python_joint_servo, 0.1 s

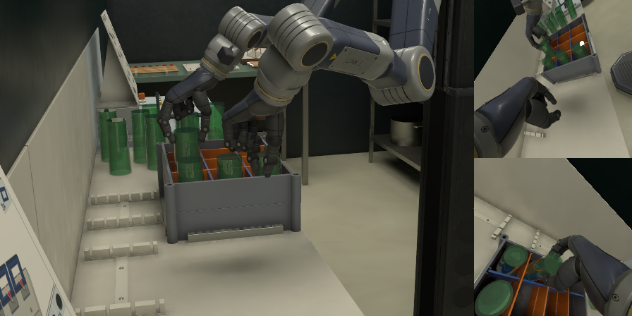R joints -34 52 -29 49 -12 -82 66, 554 152 175, 1 -1 -100, 98 -18 1, 42, tips 16 18 124, 24 75 125, 6 75 125, -10 43 56, -22 42 50. L joints 53 49 -16 56 51 -109 -93, 465 456 192, 0 0 -100, -42 91 0, 5, tips 15 -32 124, 16 -61 125, 6 -43 74, -10 -40 66, -21 -39 60. Torso joints 722. Base. Camera 653 1382 475, -15 -95 -27, -99 17 -3
right.servo_j([-0.594, 0.915, -0.502, 0.860, -0.205, -1.425, 1.151])
right.gripper.move(0.042)
right.move_thumb(0.016, 0.018, 0.124)
right.move_index(0.024, 0.075, 0.125)
right.move_middle(0.006, 0.075, 0.125)
right.move_ring(-0.010, 0.043, 0.056)
right.move_little(-0.022, 0.042, 0.050)
left.servo_j([0.931, 0.853, -0.284, 0.984, 0.888, -1.911, -1.626])
left.gripper.move(0.005)
left.move_thumb(0.015, -0.032, 0.124)
left.move_index(0.016, -0.061, 0.125)
left.move_middle(0.006, -0.043, 0.074)
left.move_ring(-0.010, -0.040, 0.066)
left.move_little(-0.021, -0.039, 0.060)
torso.move(0.722)
base.move(0.000, 0.000, 0.000)

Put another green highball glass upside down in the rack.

right.servo_j([-0.602, 0.895, -0.504, 0.803, -0.218, -1.357, 1.184])
right.gripper.move(0.027)
right.move_thumb(0.017, 0.038, 0.120)
right.move_index(0.023, 0.064, 0.123)
right.move_middle(0.006, 0.065, 0.123)
right.move_ring(-0.010, 0.044, 0.056)
right.move_little(-0.021, 0.041, 0.051)
left.move_index(0.015, -0.060, 0.125)
left.move_middle(0.007, -0.043, 0.073)
left.move_little(-0.021, -0.039, 0.059)
